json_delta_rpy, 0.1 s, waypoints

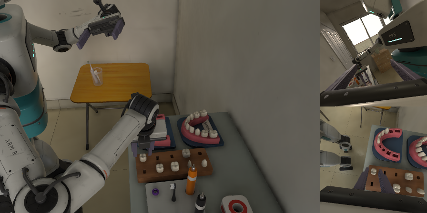R 403 -263 65, 8 33 -94, 97 -24 0, 37. L 354 66 330, -44 -90 -7, -84 44 -31, 128. Base. Camera 223 -821 690, 32 73 -60, 92 -38 2

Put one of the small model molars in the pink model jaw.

{"right": {"position": {"x": 0.9, "y": -0.3, "z": -19.4}, "rotation": {"roll": -0.4, "pitch": 0.0, "yaw": -0.3}}, "left": {"position": {"x": 0.1, "y": -0.1, "z": 0.0}}, "base": {"forward": 0.1, "left": 0.0, "turn_left": 0.0}}
